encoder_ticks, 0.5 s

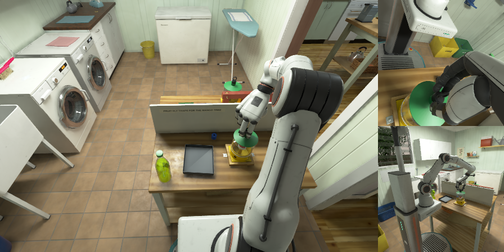R joints 21 36 81 -28 121 159, 530 -151 209, 0 0 -100, -72 69 0, 22, tips 22 45 177, 34 87 178, 9 88 178, -14 62 79, -31 60 72. Torso joints 526. Base. Camera 20 152 827, 67 -2 -74, -4 -100 0
2291,2452,2967,1726,3430,3853,22,22,45,177,34,87,178,9,88,178,-14,62,79,-31,60,72,526,0,0,2048

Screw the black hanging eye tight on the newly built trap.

2151,2417,3024,1432,3400,3406,32,22,40,177,34,93,178,9,93,178,-14,62,84,-31,60,76,526,0,0,2048
